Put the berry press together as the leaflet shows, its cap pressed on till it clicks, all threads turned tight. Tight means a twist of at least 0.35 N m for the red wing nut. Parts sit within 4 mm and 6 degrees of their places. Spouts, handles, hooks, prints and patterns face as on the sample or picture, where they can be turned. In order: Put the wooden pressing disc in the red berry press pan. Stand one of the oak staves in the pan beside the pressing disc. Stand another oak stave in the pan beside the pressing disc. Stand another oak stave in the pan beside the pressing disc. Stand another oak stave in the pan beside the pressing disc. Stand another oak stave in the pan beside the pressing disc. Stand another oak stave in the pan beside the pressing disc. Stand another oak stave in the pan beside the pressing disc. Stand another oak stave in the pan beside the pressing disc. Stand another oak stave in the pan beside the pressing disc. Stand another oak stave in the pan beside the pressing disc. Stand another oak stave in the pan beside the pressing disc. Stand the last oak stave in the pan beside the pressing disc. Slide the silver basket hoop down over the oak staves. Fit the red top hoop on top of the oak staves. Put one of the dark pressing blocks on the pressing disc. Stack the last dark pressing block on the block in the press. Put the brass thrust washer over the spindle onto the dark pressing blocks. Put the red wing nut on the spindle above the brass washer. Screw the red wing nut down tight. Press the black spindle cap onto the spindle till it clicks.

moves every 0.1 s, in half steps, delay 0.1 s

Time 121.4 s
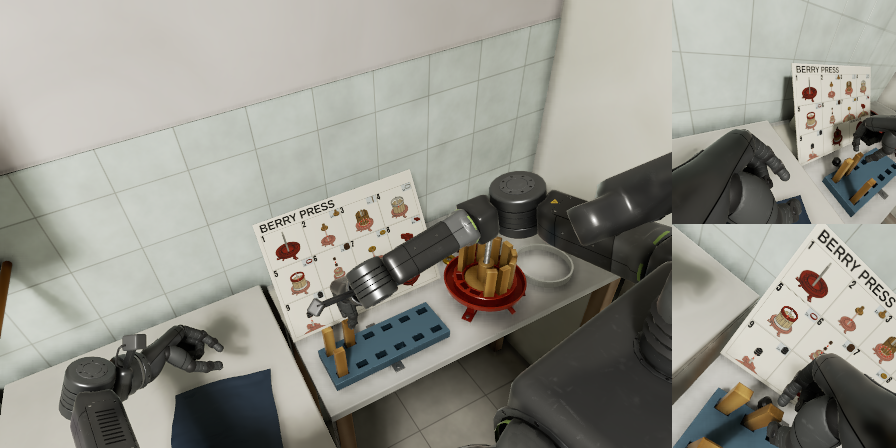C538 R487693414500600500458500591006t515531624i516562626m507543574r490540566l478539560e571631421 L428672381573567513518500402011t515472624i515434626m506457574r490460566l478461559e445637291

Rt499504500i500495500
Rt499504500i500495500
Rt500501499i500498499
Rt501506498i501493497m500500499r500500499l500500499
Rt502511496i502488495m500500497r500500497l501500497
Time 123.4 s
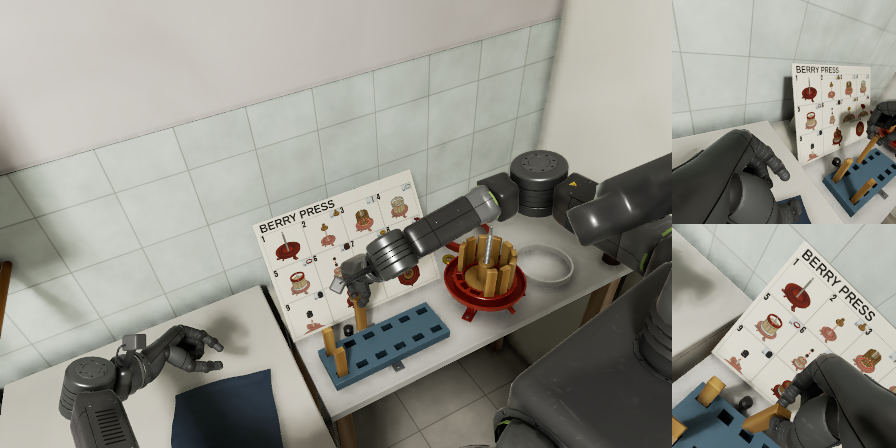C538 R499680420500600500441500581001t515535624i516557625m507545563r490542556l478542551e591623432 L428672381573567513518500402011t515472624i515434626m506457574r490460566l478461559e445637291

R591486547500460500500e621484530
R591490547500462500500e623488520
R593494548500462500500e622494510
R595494548500460500500e626494500
R594496550500460500500e621494492
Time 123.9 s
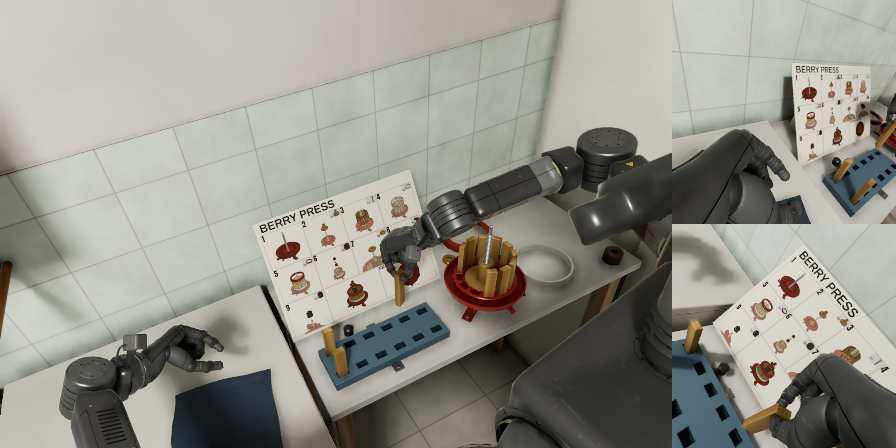C538 R522677432500600500418500557001t515535624i516557625m507545563r490543556l478542551e623620436 L428672381573567513518500402011t515472624i515434626m506457574r490460566l478461559e445637291

R594498550498460499500
R592498550501460498500
R592498550500460500500
R591498547500460500500
R584498544500464500500
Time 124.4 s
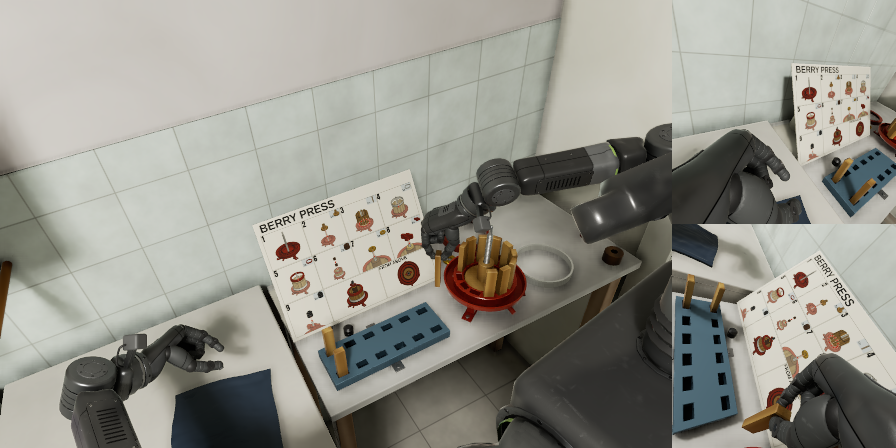C538 R545677445500600500403500525001t515535624i516557625m507545563r490543556l478542551e648620431 L428672381573567513518500402011t515472624i515434626m506457574r490460566l478461559e445637291

R563504532500472500500
R536516518501484498500
R515520506501492498500
hold
hold
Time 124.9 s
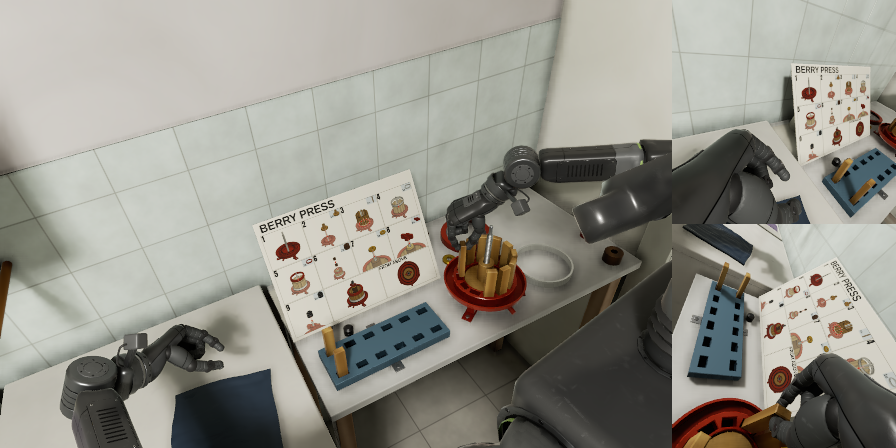C538 R556680451500600500400500508001t515535624i516557625m507545563r490543556l478542551e654622428 L428672381573567513518500402011t515472624i515434626m506457574r490460566l478461559e445637291

hold
hold
R501498498501502503500
R501498498501504503500
R501500498503506503500
hold
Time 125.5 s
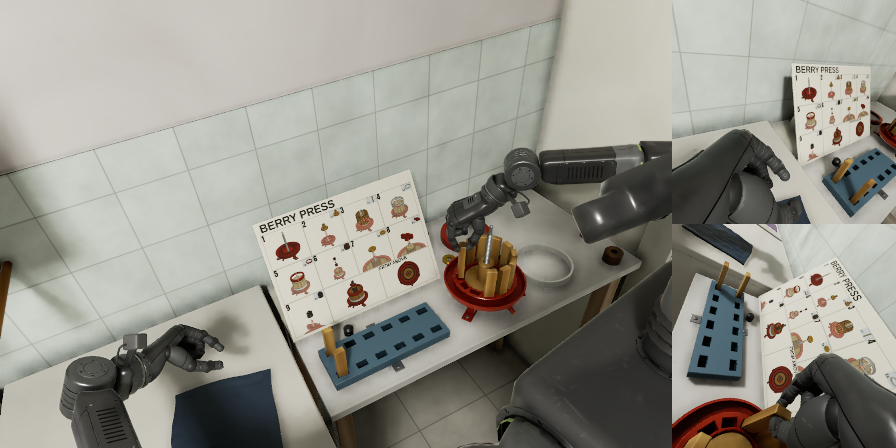C538 R556680451499600500401499510001t515535624i516557625m507545563r490543556l478542551e654622428 L428672381573567513518500402011t515472624i515434626m506457574r490460566l478461559e445637291

R501500498501502503500
hold
R503504499
R503508499
R503510499
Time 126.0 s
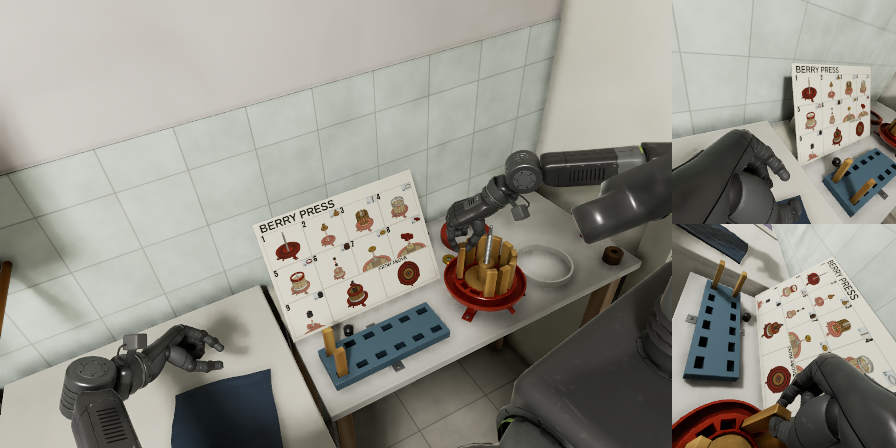C538 R556681451498600501401498512001t515535624i516557625m507545563r490543556l478542551e655623428 L428672381573567513518500402011t515472624i515434626m506457574r490460566l478461559e445637291

R501510498e495496502
R503510499
R503510499
R503510499
R503510499
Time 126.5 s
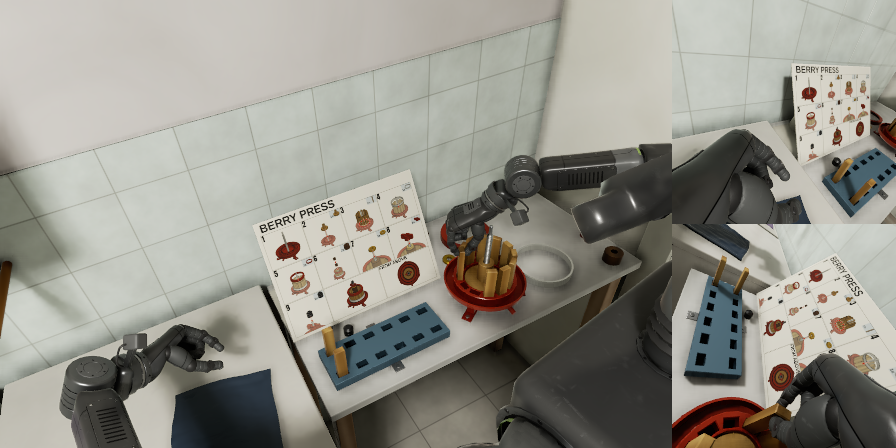C538 R556684451498600501401498512001t515535624i516557625m507545563r490543556l478542551e654623428 L428672381573567513518500402011t515472624i515434626m506457574r490460566l478461559e445637291

R501510498
R501508498
hold
R503500499
hold
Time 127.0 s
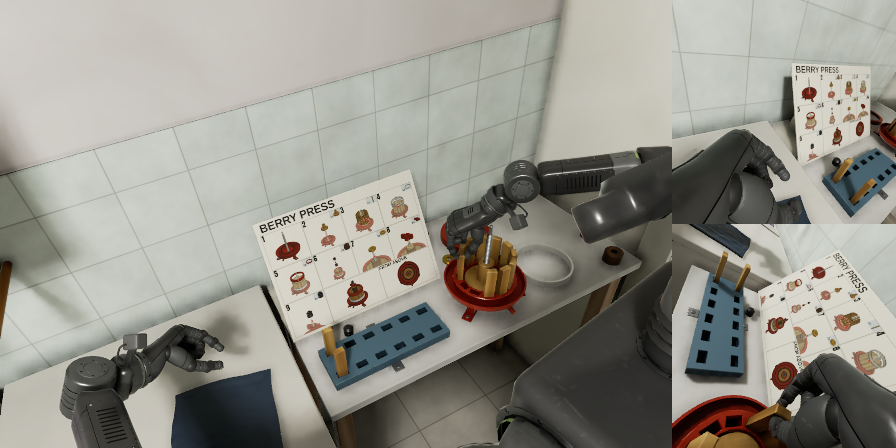C538 R555687451498600501401498512001t515535624i516557625m507545563r490543556l478542551e654623428 L428672381573567513518500402011t515472624i515434626m506457574r490460566l478461559e445637291

hold
R503500499t501509497i501492497
Rt500502499i500498499
Rt500499500i500501500
R503498499t500498500i500501500
R503488499t500498500i500502500
R501472498t501498500i500502500
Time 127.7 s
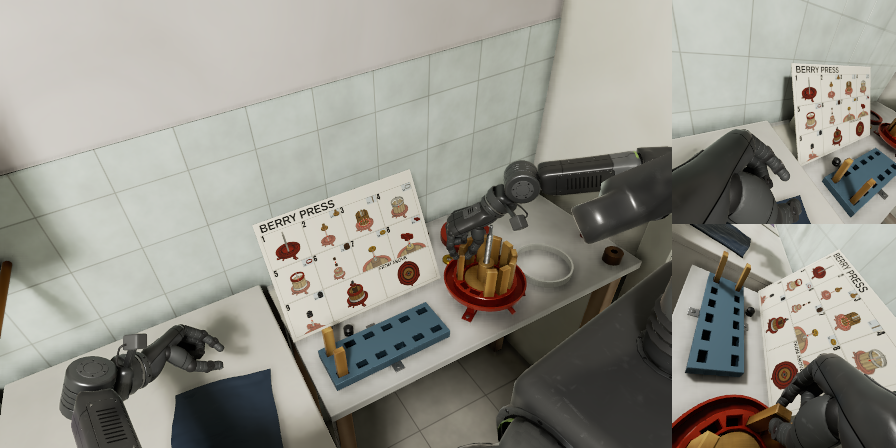C538 R556686451498600501401498512004t515533624i516559625m507545563r490543556l478542551e654623428 L428672381573567513518500402011t515472624i515434626m506457574r490460566l478461559e445637291

R499444497t501496500i500504500
R494426493500504500500t500497500i499505500m500500502r500499502l500499501
R467432473500514500500m500499507r500498506l500500503
R438458449500524500500m500499505r500499504l500499504
R419482436500530500500t500499500i500501500m500497505r500497504l501497504e430480527
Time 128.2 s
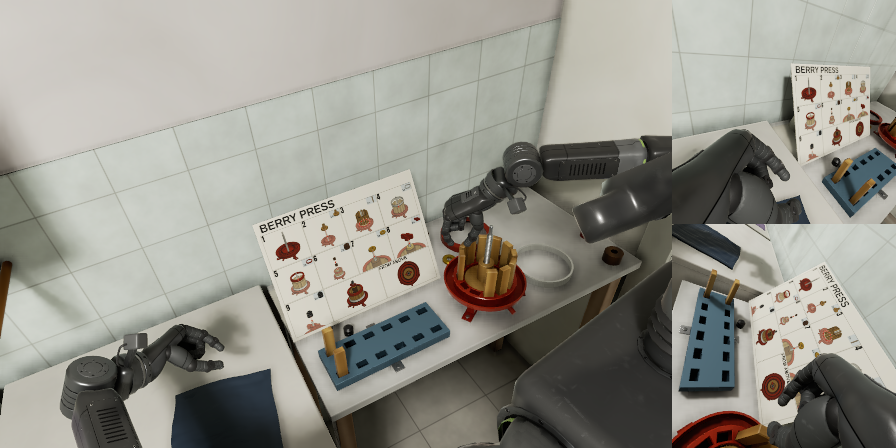C538 R549673446498600501402498520010t515529624i515565625m507544568r490541560l478541554e651619430 L428672381573567513518500402011t515472624i515434626m506457574r490460566l478461559e445637291

R412492433500532500500m500498504r500498504l501498505e412482529
R411498430498534499500e404486528
R413498429498534499500
R415500430500534500500m499501502r500500502l500500501
R415498432499534502500l500500501
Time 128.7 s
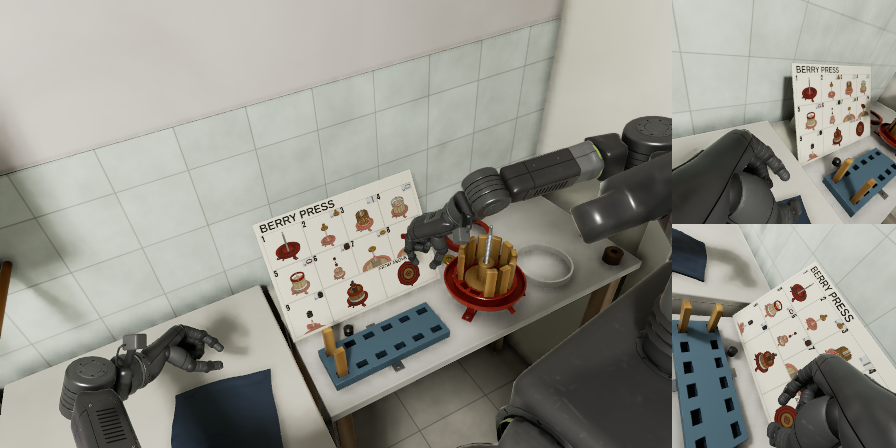C538 R527672429500600502412499547010t515529624i515565625m507542572r490539564l479539559e626616436 L428672381573567513518500402011t515472624i515434626m506457574r490460566l478461559e445637291

R413500431499536502500r500501501
R415504432497536501500m500501501r500501501e366502488
R413508431500536500500m500501501e360500475
R416512432500534500500m500501501e364504464
R416518432500534500500e368512453
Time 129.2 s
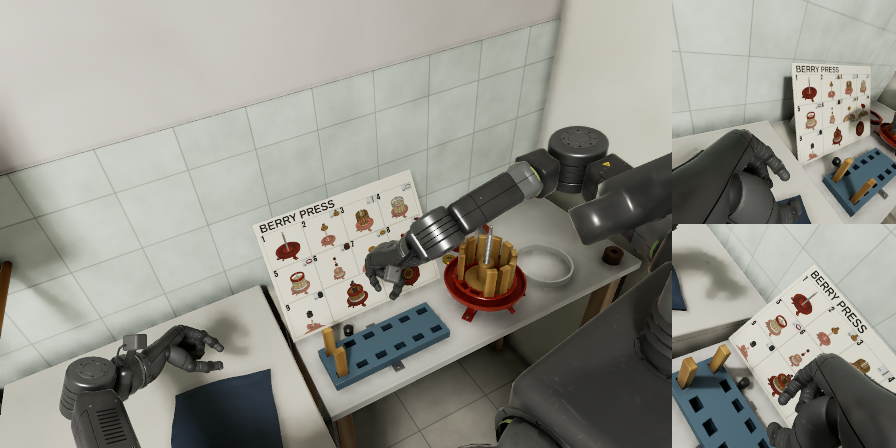C538 R504674412500600501430499571011t515529624i515565625m506543574r490540566l479539560e592617432 L428672381573567513518500402011t515472624i515434626m506457574r490460566l478461559e445637291

R419530436498536499500e376524443
R424546440500536500500e382534432
R433560445499534502500e400556431
R448566457499528502500e428580437
R463564469500522500500t500501500i500498500e452588446
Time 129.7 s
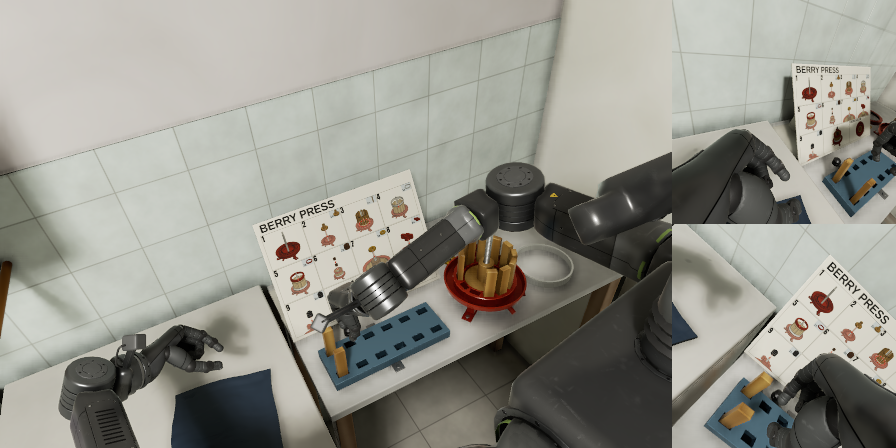C538 R486687397501600500453501588011t515529624i515565625m506543574r490540566l479539560e566629416 L428672381573567513518500402011t515472624i515434626m506457574r490460566l478461559e445637291

R483550483t500503500i500496500e475570463
R496536492e493548480
R502516501501500503500t500503500i500496500
Ri500496500
Rt499502500i500496500
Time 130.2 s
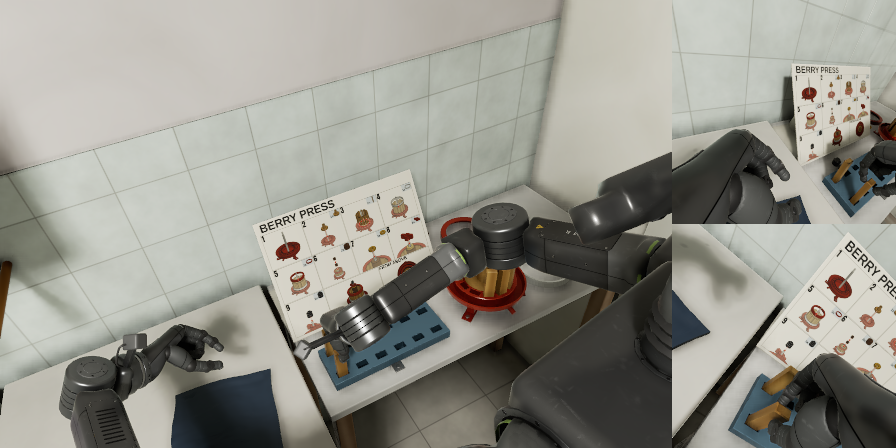C538 R483695395500600500458500591005t515532624i516560625m506543574r490540566l479539560e563639412 L428672381573567513518500402011t515472624i515434626m506457574r490460566l478461559e445637291

Rt500502500i501496500
Rt500503500i501495500
R503498499t500499501i500499500
Rt500504499i500495498m500500499r500500499l500500499
Rt501510497i501490496m500500497r500500497l501500497
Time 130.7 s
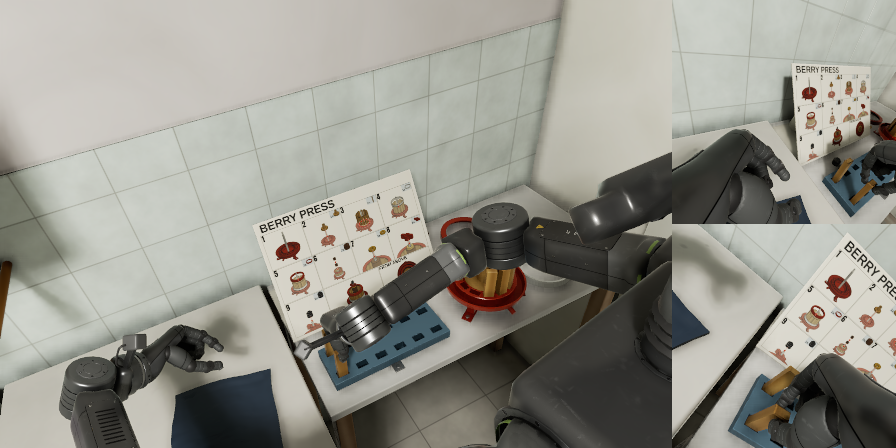C538 R483695395500600500458500591003t515532625i516557625m506543574r490540566l479539559e563639412 L428672381573567513518500402011t515472624i515434626m506457574r490460566l478461559e445637291

Rt502515495i502488495
Rm500500497r500500497
Ri502487496m500500497r500500497l501500498
R503492499m500500497l500500498
R503480499i502487495m500500497r500500497l500500498
R503468499m500500497r500500497l500500498
